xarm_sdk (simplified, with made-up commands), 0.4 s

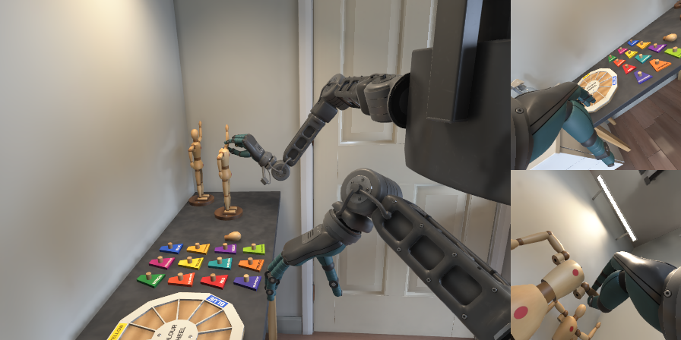R 368 -732 263, 77 -63 3, 17 26 95, 5, tips 15 31 124, 16 57 126, 6 44 68, -10 41 61. L 389 0 136, 0 -2 -100, -90 43 -1, 96, tips 15 12 123, 21 -106 124, 4 -106 125, -13 -107 122. Camera 607 481 524, -26 -92 -28, -96 28 -5
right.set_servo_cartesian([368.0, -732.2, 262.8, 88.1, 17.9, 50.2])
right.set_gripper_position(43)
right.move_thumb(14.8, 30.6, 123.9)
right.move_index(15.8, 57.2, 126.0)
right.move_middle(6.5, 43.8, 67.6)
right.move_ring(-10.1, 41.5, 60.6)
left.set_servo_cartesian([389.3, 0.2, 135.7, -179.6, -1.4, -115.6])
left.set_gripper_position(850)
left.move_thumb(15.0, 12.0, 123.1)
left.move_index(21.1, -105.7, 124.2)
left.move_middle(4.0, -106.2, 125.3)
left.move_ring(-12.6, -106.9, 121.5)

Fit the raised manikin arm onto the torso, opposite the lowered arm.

right.set_servo_cartesian([368.3, -732.2, 262.0, 88.2, 17.9, 50.2])
right.set_gripper_position(89)
right.move_thumb(14.5, 26.3, 124.2)
right.move_index(14.9, 62.0, 126.2)
right.move_middle(6.5, 44.1, 67.1)
right.move_ring(-10.1, 41.5, 60.7)
left.set_servo_cartesian([389.4, 0.2, 135.7, -179.6, -1.4, -115.6])
